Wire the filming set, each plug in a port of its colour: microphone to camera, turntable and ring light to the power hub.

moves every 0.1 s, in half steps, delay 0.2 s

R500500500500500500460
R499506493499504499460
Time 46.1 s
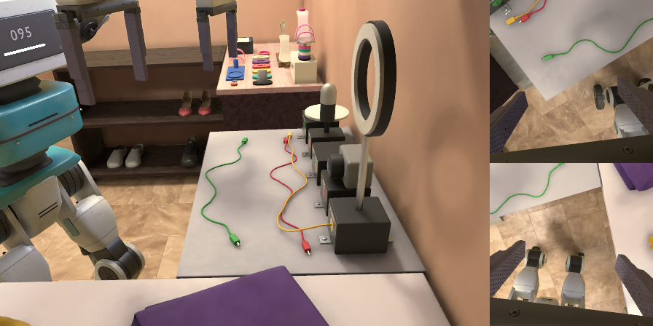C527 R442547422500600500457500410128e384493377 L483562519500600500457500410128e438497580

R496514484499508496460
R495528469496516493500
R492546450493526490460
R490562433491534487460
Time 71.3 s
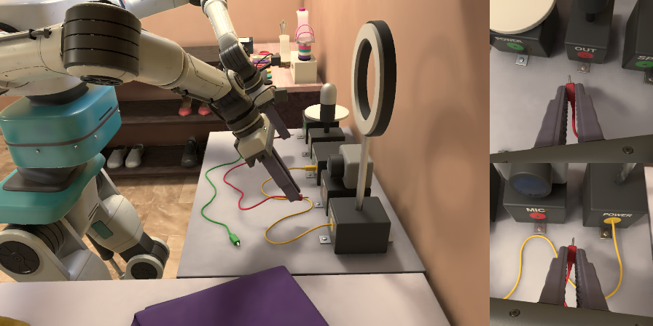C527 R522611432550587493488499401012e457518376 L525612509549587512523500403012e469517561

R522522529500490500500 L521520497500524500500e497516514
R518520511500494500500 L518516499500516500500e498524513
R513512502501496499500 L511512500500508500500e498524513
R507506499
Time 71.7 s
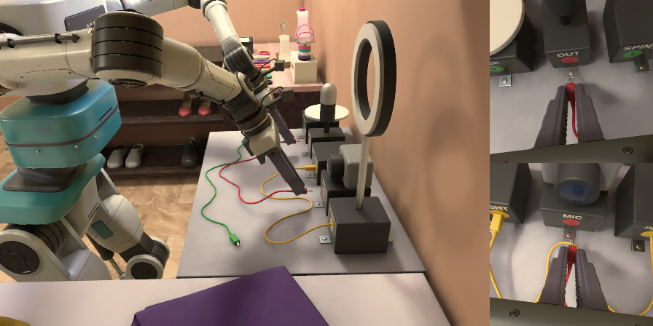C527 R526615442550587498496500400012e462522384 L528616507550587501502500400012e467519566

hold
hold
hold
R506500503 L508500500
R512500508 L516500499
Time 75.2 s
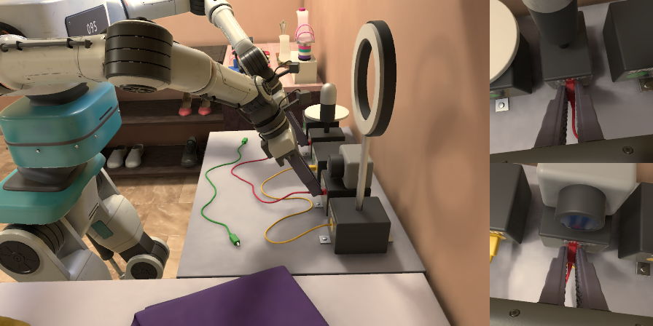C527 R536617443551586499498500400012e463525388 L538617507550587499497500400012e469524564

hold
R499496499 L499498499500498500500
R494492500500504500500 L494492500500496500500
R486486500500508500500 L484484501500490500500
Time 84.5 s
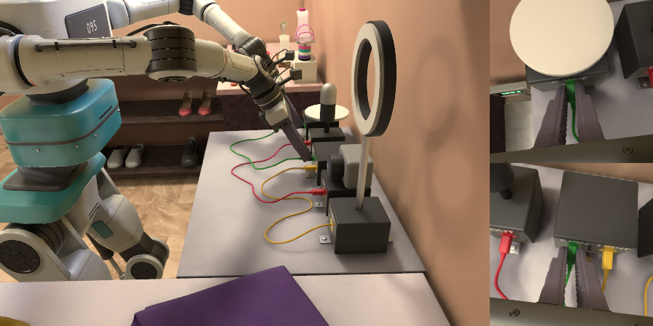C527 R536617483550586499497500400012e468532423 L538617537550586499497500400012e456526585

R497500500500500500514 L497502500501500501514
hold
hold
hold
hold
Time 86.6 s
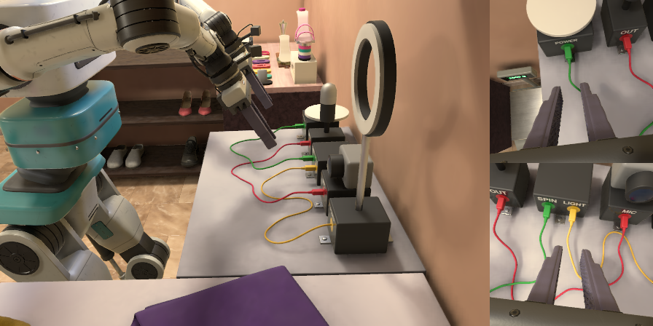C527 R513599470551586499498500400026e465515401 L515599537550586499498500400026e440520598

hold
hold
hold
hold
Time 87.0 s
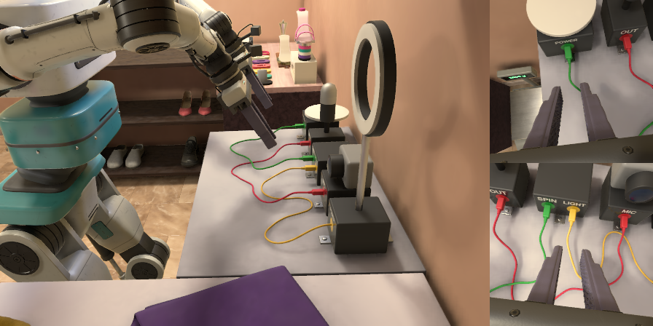C527 R513599470550586499498500400026e465515401 L515599537550587499498500400026e440520598

hold
hold
hold
hold
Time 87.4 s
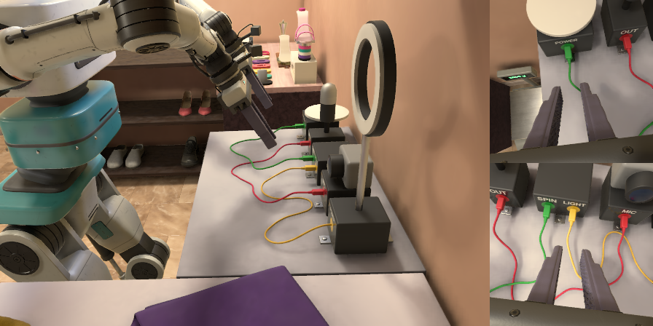C527 R513599470550586499498500400026e465515401 L515599537550587499498500400026e440520598

done
